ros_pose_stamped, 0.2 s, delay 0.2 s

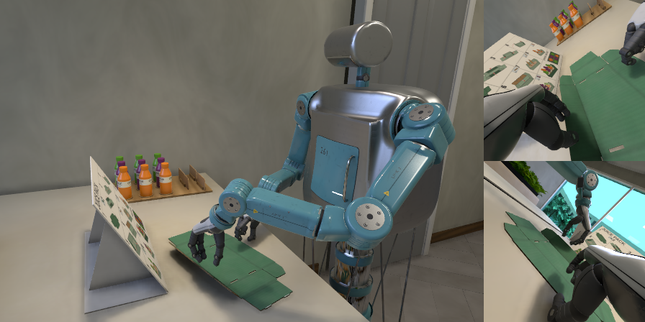R 383 -81 863, 36 23 -91, 78 47 42, 28, tips 16 17 107, 16 76 108, 6 43 74. L 542 53 919, -3 3 -100, -53 85 4, 31, tips 15 -24 125, 21 -69 125, 4 -70 125. Base. Camera 787 809 1408, -39 -88 -27, -92 40 2
right_pose: {position: {x: 0.3829, y: -0.0811, z: 0.8635}, orientation: {x: 0.478, y: 0.851, z: 0.190, w: 0.103}}
right_gripper: {position: 0.0276}
right_thumb: {thumb_x: 0.0156, thumb_y: 0.0173, thumb_z: 0.1065}
right_index: {index_x: 0.0160, index_y: 0.0765, index_z: 0.1077}
right_middle: {middle_x: 0.0060, middle_y: 0.0434, middle_z: 0.0743}
left_pose: {position: {x: 0.5420, y: 0.0529, z: 0.9194}, orientation: {x: 0.278, y: -0.960, z: -0.019, w: 0.008}}
left_gripper: {position: 0.0306}
left_thumb: {thumb_x: 0.0151, thumb_y: -0.0241, thumb_z: 0.1246}
left_index: {index_x: 0.0211, index_y: -0.0695, index_z: 0.1255}
left_middle: {middle_x: 0.0044, middle_y: -0.0699, middle_z: 0.1255}
base: {forward: 0.0000, left: 0.0000, turn_left: 0.000}

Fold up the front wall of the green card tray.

right_pose: {position: {x: 0.3822, y: -0.0806, z: 0.8622}, orientation: {x: 0.478, y: 0.852, z: 0.189, w: 0.103}}
right_gripper: {position: 0.0279}
right_thumb: {thumb_x: 0.0166, thumb_y: 0.0165, thumb_z: 0.1065}
right_index: {index_x: 0.0158, index_y: 0.0760, index_z: 0.1077}
right_middle: {middle_x: 0.0060, middle_y: 0.0433, middle_z: 0.0736}
left_pose: {position: {x: 0.5439, y: 0.0538, z: 0.9176}, orientation: {x: 0.278, y: -0.960, z: -0.018, w: 0.006}}
left_thumb: {thumb_x: 0.0153, thumb_y: -0.0244, thumb_z: 0.1239}
left_index: {index_x: 0.0211, index_y: -0.0702, index_z: 0.1252}
left_middle: {middle_x: 0.0044, middle_y: -0.0699, middle_z: 0.1254}
